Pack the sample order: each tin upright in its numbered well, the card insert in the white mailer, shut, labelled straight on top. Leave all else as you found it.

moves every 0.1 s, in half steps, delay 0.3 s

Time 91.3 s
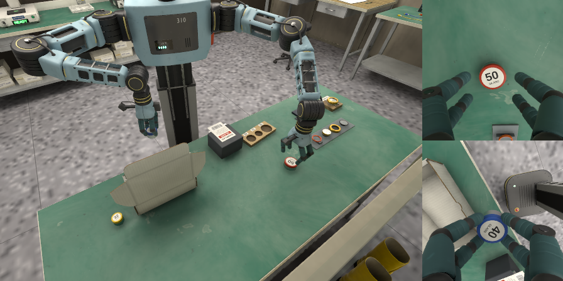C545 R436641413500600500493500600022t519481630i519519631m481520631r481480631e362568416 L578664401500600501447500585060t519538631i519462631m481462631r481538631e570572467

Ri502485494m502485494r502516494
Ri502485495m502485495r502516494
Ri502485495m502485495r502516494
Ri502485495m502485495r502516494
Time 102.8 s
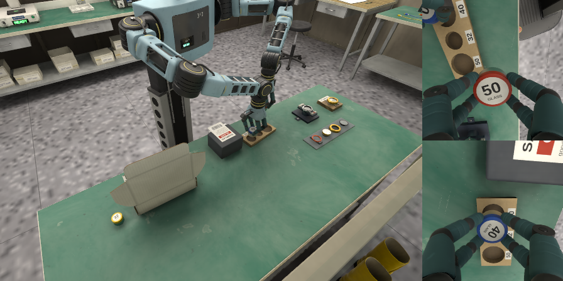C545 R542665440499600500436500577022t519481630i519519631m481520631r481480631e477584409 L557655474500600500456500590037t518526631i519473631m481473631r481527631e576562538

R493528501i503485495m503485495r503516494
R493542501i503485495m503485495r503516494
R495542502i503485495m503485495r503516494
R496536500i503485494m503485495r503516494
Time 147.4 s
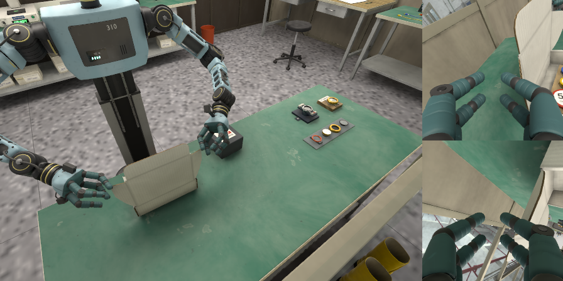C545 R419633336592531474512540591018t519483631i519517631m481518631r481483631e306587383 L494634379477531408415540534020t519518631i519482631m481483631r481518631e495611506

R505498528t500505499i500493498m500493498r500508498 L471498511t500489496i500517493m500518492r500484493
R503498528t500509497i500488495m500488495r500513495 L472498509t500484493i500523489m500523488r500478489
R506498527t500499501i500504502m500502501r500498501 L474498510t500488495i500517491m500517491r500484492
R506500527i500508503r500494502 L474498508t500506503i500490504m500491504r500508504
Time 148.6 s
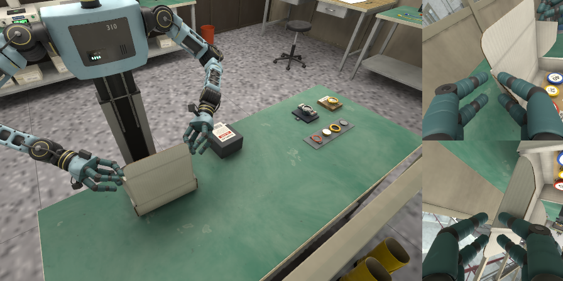C545 R425634348592531475512537592013t519486631i519516632m481514631r481486631e306590385 L481634380476531408414537535013t519514631i519486631m481485631r481516632e495612507

R508504488572488499500 L506504487535512564500r500504501
R505506485573490504500i500505501 L506506487538510563500
R506508487571488508500 L506506487540512557500r500505501
R511506490556472516500 L500506485539528541500r500505501
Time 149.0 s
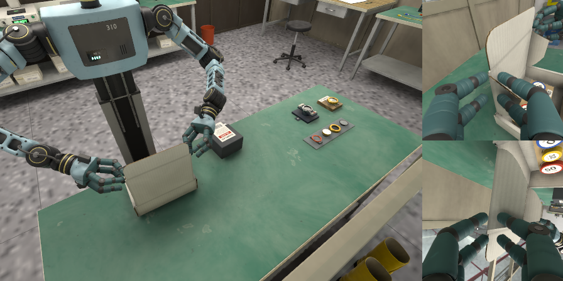C545 R427635348594534491507506600011t519486631i519514631m481514631r481486631e313580378 L480635379461535415410505543013t519514631i519486631m481486631r481514632e495612501

R517504492539452520500 L497504481535548524500
R520502494525438522500i500506502 L492502479529562513500r500506501
R521502496517434521500 L490500478525566507500
R519502502514440517500 L488498484522560505500
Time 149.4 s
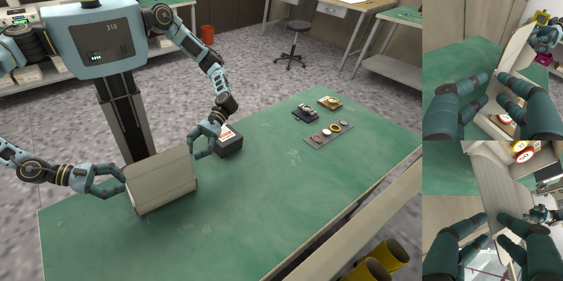C545 R428636346592538515498469595011t519486631i519513630m481514631r481486631e326573372 L481636377442539428418469549013t519514631i519486631m481486631r481513631e495611488

R513502510510450513500 L484498493514548502500
R504502519498468504500 L482498507502532496500t500499499r500504501
R495504531486484496500 L478500519489516491500t500498499
R488506541475496487500i500502501 L475504531476506485500r500503501
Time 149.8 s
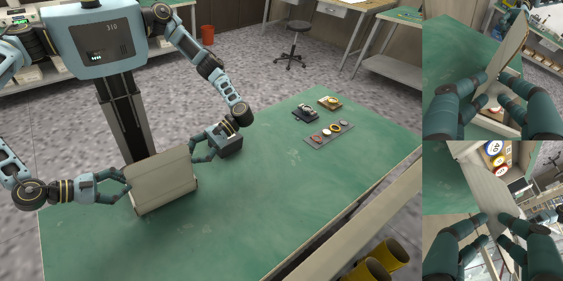C545 R431637346576543549469458585013t519486631i519516631m481514631r481486631e348576371 L480637374420543459442457569014t519515632i519486631m481486631r481515631e491602464

R483510547469500482500i500501501m500498500 L471508540469500482500r500502501e523540582
R482514551464500477500i500500501 L468512543461500478500t500497499i500504499m500504499r500497499e522540593
R480518550460498476500t500502499m500497500 L467516544460500478500t500494498i500509497m500509497r500492497
R480522550459498475500i500499500 L468520543457502479500r500491497
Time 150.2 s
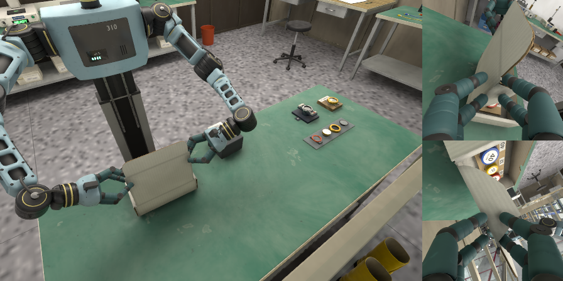C545 R429638349572546552460465585016t519485631i519517632m481516631r481486631e343574370 L477638377419546464446465577014t518515631i519486631m481485631r481516631e493604469

R480526550457498474500i500498499m500496499 L468524543457502479500
R481528548457500474500 L471528542455502478500
R482532547459500475500t500503500i500497499m500496499 L470532539458500477500r500497499
R484534545458500477500t500502500i500493498m500493498r500504499 L470534537460500476500i500499500
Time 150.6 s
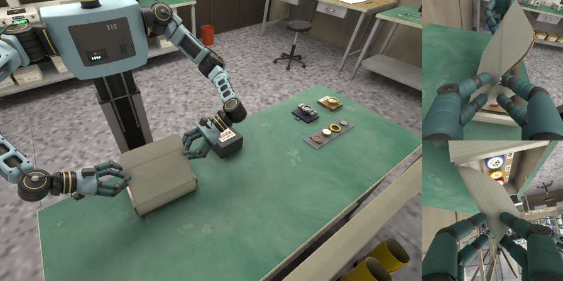C545 R426640356578547542457491590016t518485631i519517632m481516632r481486631e329573371 L473640383425547453443491582006t518514631i519493629m481485631r481511629e495610485

R485534544457500483500t500505498i500489496m500490496r500509497 L471534535465498471500t500497499m500508498r500499500
R487530540456502496500 L475532532473498466500i500498501m500507498r500501501
R490526533457504507500 L479528528485496460500t500498499i500498501
R490520526461506518500r500502499 L483522523497496457500i500498501m500507498
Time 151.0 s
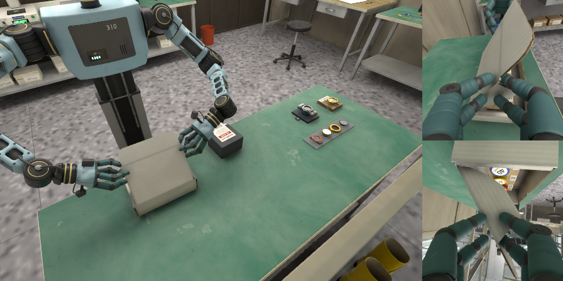C545 R422645362584545529458520589015t518484631i519515631m481514632r481487631e318577375 L469645390433546442444520580004t518514631i519494628m481484631r481509629e494613499

R493514521465506524500i500496499m500492497r500502499 L487516518503494458500r500503501
R495510515474508524500t501507498i500496499m500491497r500503499 L490510513507492464500i500498500m500506498
R497506512479508522500t501507498i500496499m500490496r500505498 L491504509506492472500t500499500i500499500m500506498
Rt500504499i500498499m500492497r500503498 L495502506505494485500
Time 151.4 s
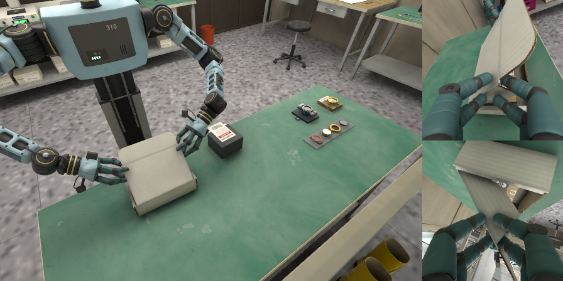C545 R420650367583554515459539582007t518484630i519507628m481511630r481494629e315573376 L467650394446555436449539577005t518512630i519492629m481484631r481508628e496611506

R500502504492504508500t500496502i500509503m500505501r500492502 Li500501500r500502501
Rm500506502r500491503 Lt500503501i500495502m500497501r500506503
Rm500507502r500491503 Li500494502m500496502r500507503
Ri500506502m500503501r500496502 Lt500502501i500494502r500507504
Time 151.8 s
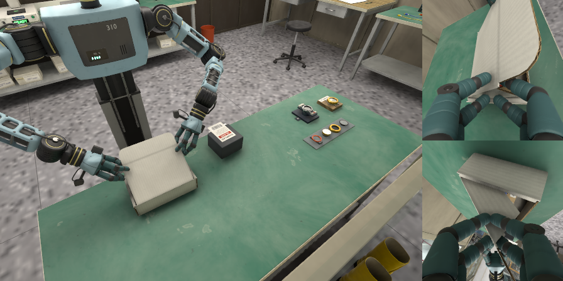C545 R419651368577564506458544579000t519490629i519505628m481509630r481492629e319566374 L466651395458564436452544576005t518511630i519491629m481490629r481509628e497609506

R499498502i500506502r500500501 Li500498501r500508503
Ri500507503m500499500r500502500
Ri500507503 Lr500507502
Ri500507503
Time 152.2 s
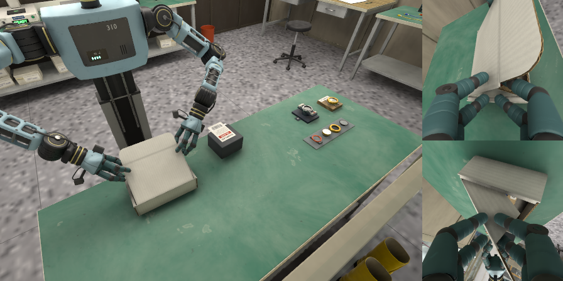C545 R419651368576565504458544579008t519486631i519510629m481515631r481484632e320565373 L466651395458565436452544576013t518514631i519486631m481487631r481512630e497609506

hold
Ri500506502
hold
Lr500503501
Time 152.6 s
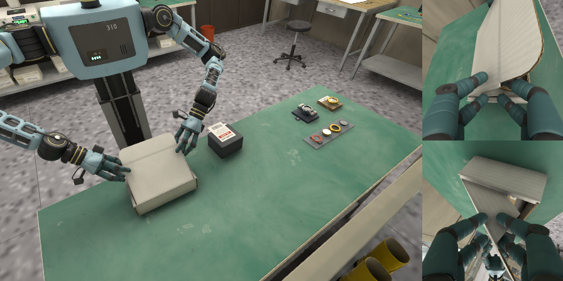C545 R419651368576565504458544579011t519486631i519513631m481514631r481486631e320565373 L466651395458565436452544576012t518514631i519486632m481486631r481515632e497609506

hold
Lt500502500i500498500m500498500r500505501
Ri500503501
Lm500498500
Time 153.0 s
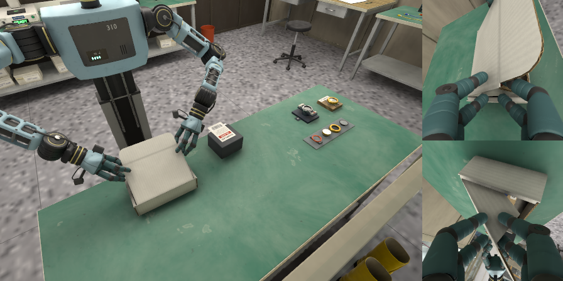C545 R419651368576565504458544579013t519486631i519515632m481514631r481486631e320565373 L466651395458565436452544576015t518515631i519484632m481485631r481517632e497609506

hold
L501498503r500503500
Ri500502500 L518498513
L541494527
Ri500501500 L548474539505500504500r500501500
L542450543509500510500r500498500e526452529
Ri500499500 L521416542515500520500r500497500
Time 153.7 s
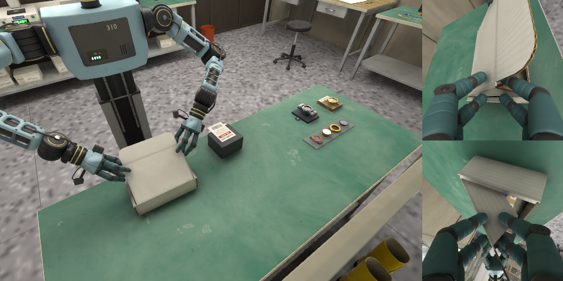C545 R419651368576565504458544579014t519486631i519516632m481514631r481486631e320565373 L468651396458564436452544576016t518516631i519484632m481484631r481519632e498608508

Rr500501499 L496392538521500527500r500497499
Ri500498500 L473376532526502531500
L455376522526502531500
L430400500523502528500
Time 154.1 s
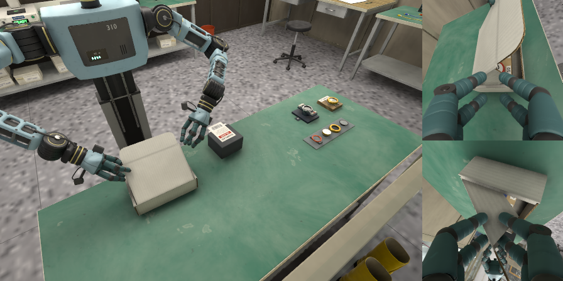C545 R419651368576565504458544579014t519486631i519516632m481514631r481485632e320565373 L474642403454565440449536578016t518516631i519484632m481484631r481518632e502599513

Ri500498499 L408430475517502521500
L390458453513502515500
Rr500502499 L381474443510502511500
L379484437510500511500
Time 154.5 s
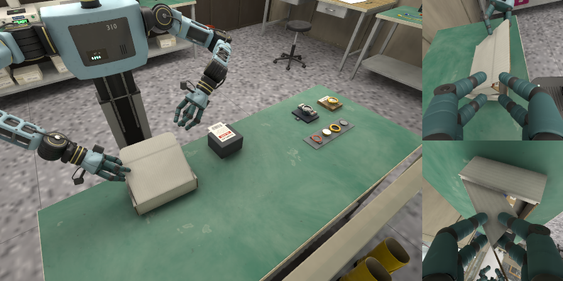C545 R419651368576565504458544579013t519486631i519515632m481514631r481485631e320565373 L466623405443564449445516582016t518516631i519484632m481484631r481516631e504597508

Rr500502499 L381490438509500510500
Rr500502500 L390502438
Ri500501500 L399514437503500503500
Rr500503500 L414524442
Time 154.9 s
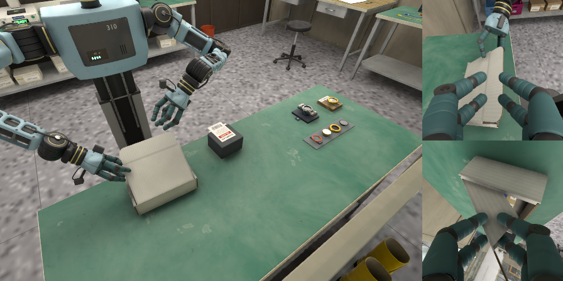C545 R419651368576565504458544579012t519486631i519514631m481514631r481485631e320565373 L447619395438563454445507583016t518516631i519484632m481484631r481516631e500604490

L428528450
L454522466
hold
L493504497
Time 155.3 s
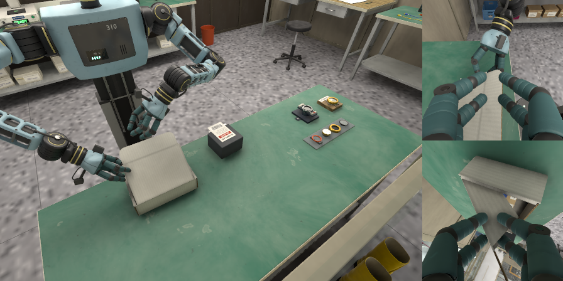C545 R419651368576565504458544579012t519486631i519514631m481514631r481485631e320565373 L430621385436563456445503583016t518516631i519484632m481484631r481516631e493609476

hold
hold
Rr500503499
hold
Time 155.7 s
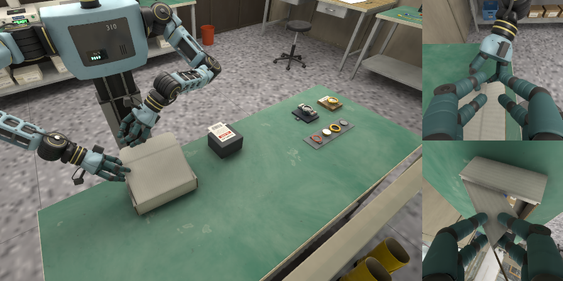C545 R419651368576564504458544579012t519486631i519514631m481514631r481485631e320565373 L426624382436563455445503583016t518516631i519484632m481484631r481516631e491610474

hold
hold
L501500503
hold
Rr500504499
L501498503
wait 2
Rt500489500i500511500m500511500r500491499 L498510510t500495500i500506499m500506500r500496500
Rt500477500i500523500m500523500r500476498 L494524519500502500500
Rt500478500i500522500m500523500r500471498 L489534530498504499500t500495500i500506500r500496500
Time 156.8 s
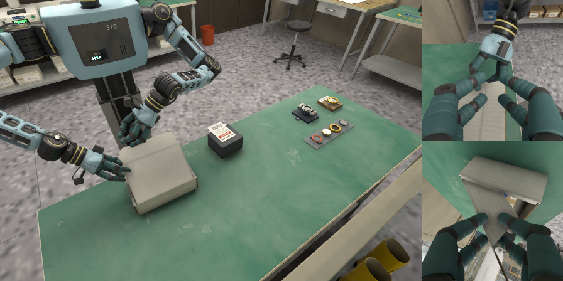C545 R419651368576564504458544579012t519486631i519514631m481514631r481486631e320565373 L426624382436563455445503583016t518516631i519484632m481484631r481516631e491610474

R497498501i500517500r500475498 L485538533495506498500t500495500i500505500m500506500r500496500
R480494491 L485538535489510495500t500495500i500505500m500503500r500496500
R461490478502500501500i500504500r500499501 L484540532484514491500t500495500i500505500m500501499r500496500e504506526
R453486468506502501500i500501500r500504502 L485536528483518488500t500496500i500505500r500496500
